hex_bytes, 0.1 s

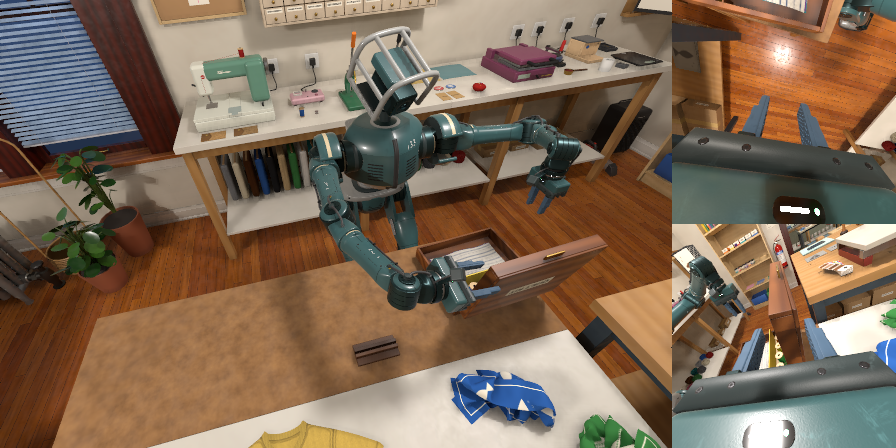R 301 598 427, 94 21 28, 24 18 -95, 55. L 610 704 780, 1 100 0, -25 0 97, 40. Base. Camera 864, -4 69 72, 100 6 0

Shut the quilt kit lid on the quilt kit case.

80880C81981B7FB7FA7EF800800800800800800A2A800800800
